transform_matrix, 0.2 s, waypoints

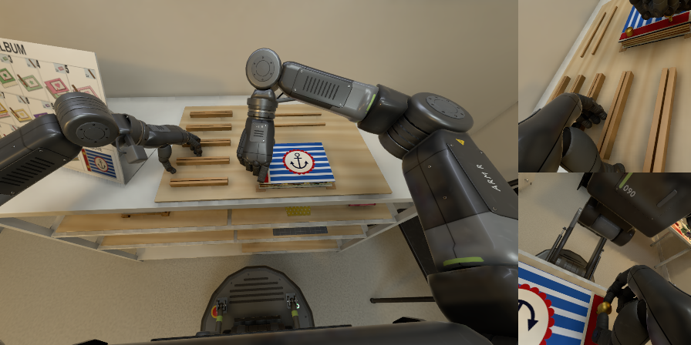R 395 -29 905, 0 0 -100, -98 22 0, 5, tips 18 32 106, 18 60 108, 7 45 62, -10 42 56, -22 42 51. L 460 187 883, 0 0 -100, -70 71 -1, 68, tips 16 -5 124, 21 -88 125, 5 -89 125, -13 -89 122, -27 -92 108. Base. Head -3 47. Camera 141 -4 1270, 57 -4 -82, -5 -100 1
right matrix: -0.218 -0.976 0.002 0.395 -0.976 0.218 -0.001 -0.029 0.000 -0.002 -1.000 0.905; gripper: 0.005; thumb: 0.018 0.032 0.106; index: 0.018 0.060 0.108; middle: 0.007 0.045 0.062; ring: -0.010 0.042 0.056; little: -0.022 0.042 0.051
left matrix: -0.712 -0.702 0.005 0.460 -0.702 0.712 -0.003 0.187 -0.001 -0.006 -1.000 0.883; gripper: 0.068; thumb: 0.016 -0.005 0.124; index: 0.021 -0.088 0.125; middle: 0.005 -0.089 0.125; ring: -0.013 -0.089 0.122; little: -0.027 -0.092 0.108
base: 0.000 0.000 0.000
head: -0.054 0.821

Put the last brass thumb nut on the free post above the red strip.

right matrix: -0.218 -0.976 0.002 0.396 -0.976 0.218 -0.001 -0.029 0.000 -0.002 -1.000 0.903; gripper: 0.000; thumb: 0.018 0.039 0.103; index: 0.020 0.051 0.104; little: -0.021 0.041 0.052
left matrix: -0.712 -0.702 0.001 0.460 -0.702 0.712 -0.001 0.188 0.000 -0.002 -1.000 0.878; gripper: 0.069; thumb: 0.016 -0.006 0.124; little: -0.027 -0.092 0.109
